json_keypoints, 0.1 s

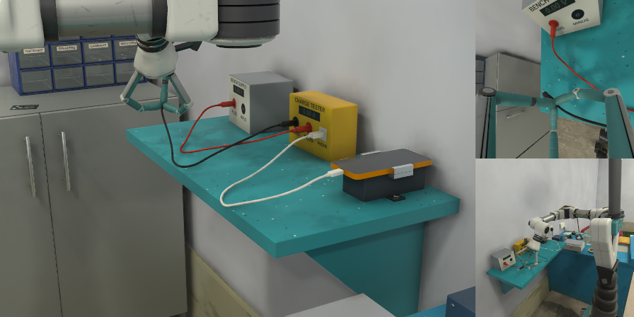R 443 281 46, 18 56 -81, -37 -72 -59, 1, tips 0 -5 164, 6 2 167, -8 2 167. Camera 190 -1012 375, 29 91 -31, 95 -31 -1
{"arm": {"points": [422.1, 213.6, 142.6, 447.3, 288.6, 51.8, 439.6, 273.7, 39.7], "thumb": [0.0, -5.1, 163.6], "index": [6.3, 1.6, 167.4], "middle": [-8.2, 2.4, 167.0]}}

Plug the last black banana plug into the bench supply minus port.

{"arm": {"points": [423.3, 211.7, 143.4, 461.6, 284.3, 55.3, 451.5, 272.2, 43.1], "thumb": [0.0, -2.9, 162.1], "index": [-4.3, -2.4, 160.9], "middle": [1.4, -1.0, 161.4]}}
